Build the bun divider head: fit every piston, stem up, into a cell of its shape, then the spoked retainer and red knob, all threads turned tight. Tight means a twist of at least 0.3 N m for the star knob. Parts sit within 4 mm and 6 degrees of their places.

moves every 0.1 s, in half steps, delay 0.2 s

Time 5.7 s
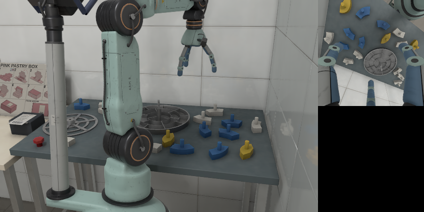C522 R527572526500600501403500523128t500428647i563536647m437536647e468518464

R548538465500532500500t500506500i490495500m510495500
R547538468500536500500t500505500i490494500m510494500
R543536469499536498500t500506500i489494500m511494500
R543534469499536498500t500507500i490494500m510494500
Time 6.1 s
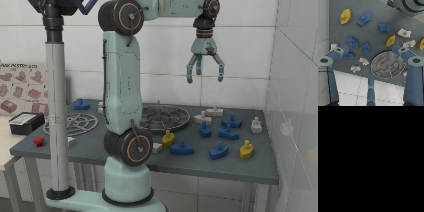C522 R537580519499600501410499544106t500436647i552530647m448530647e470518466

R543534469498536499500t500508500i490494500m510494500
R545536468498538501500t500508500i490494500m510494500
R545536468500538500500t500509500i490494500m510494500
R543536469499536498500t500509500i490494500m510494500
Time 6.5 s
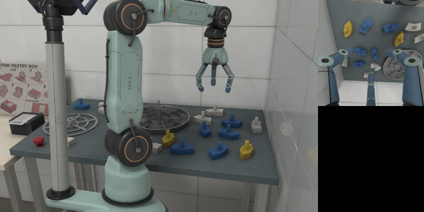C522 R547588513499600500426499567081t500445647i540523647m460523647e473519469

R543536469499536498500t500511500i490494500m510494500
R543536469499538498500t500512500i489494500m511494500
R543536469500538500500t500512500i490494500m510494500
R543536469500536500500t500512500i495497500m505497500
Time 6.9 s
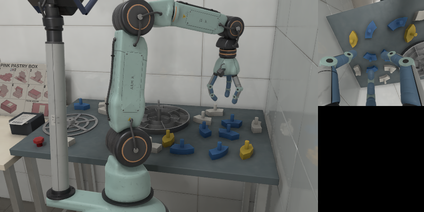C522 R556596506500600501448499585054t500458647i527516647m472516647e479520471

R543540469499536498500t500512500i496498500m504498500
R540544472499538498500t500503500
R536544475500536500500t500507497i487492495m513493495
R533548476500536500500t500505500i499499500m501499500
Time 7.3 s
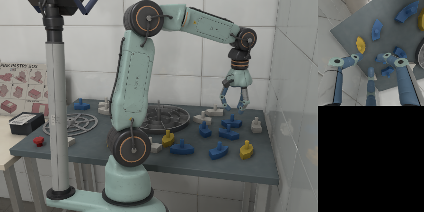C522 R566605499500600501474499596036t500472647i521512647m479512647e486521473

R529554477499536498500t500509498i491495496m509495496
R525560480499534498500t500501501i505503502m495503502
R521566486500526500500t500500501
R514566490500516500500
